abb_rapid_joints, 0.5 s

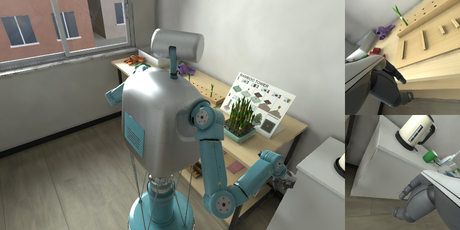R joints -26 37 36 129 29 -77 34, 324 -500 59, 0 0 -100, 82 -57 0, 13, tips 15 27 124, 15 67 125, 7 44 74. L joints -29 39 36 129 29 -75 38, 325 500 58, 0 0 -100, -82 -57 0, 12, tips 15 -27 124, 15 -67 125, 6 -43 74. Torso joints 295. Base. Camera -452 -688 879, 50 65 -57, 81 -59 2
T_ROB_R: MoveAbsJ [-26.0,36.7,36.1,129.3,28.7,-77.0,34.4], vmax, fine, tool0;
T_ROB_R: g_MoveTo 12.8;
T_ROB_R: Set_thumb [15.3,27.4,123.8];
T_ROB_R: Set_index [14.9,66.7,125.4];
T_ROB_R: Set_middle [6.5,43.7,73.9];
T_ROB_L: MoveAbsJ [-28.7,39.4,35.7,129.1,29.4,-74.6,38.2], vmax, fine, tool0;
T_ROB_L: g_MoveTo 12.5;
T_ROB_L: Set_thumb [15.4,-27.5,124.1];
T_ROB_L: Set_index [15.2,-66.8,125.5];
T_ROB_L: Set_middle [6.2,-43.1,73.6];
Set_torso [295.4];
Set_base [0.0,0.0,0.0];

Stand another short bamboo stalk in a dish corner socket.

T_ROB_R: g_MoveTo 13.2;
T_ROB_R: Set_thumb [15.4,27.3,123.8];
T_ROB_R: Set_index [14.9,66.8,125.5];
T_ROB_R: Set_middle [6.4,43.9,73.4];
T_ROB_L: MoveAbsJ [-22.2,43.7,35.2,126.0,33.6,-77.8,40.3], vmax, fine, tool0;
T_ROB_L: g_MoveTo 12.7;
T_ROB_L: Set_thumb [15.5,-27.7,124.1];
T_ROB_L: Set_index [15.1,-65.6,125.5];
T_ROB_L: Set_middle [6.1,-43.3,73.9];
Set_base [0.0,0.1,0.0];
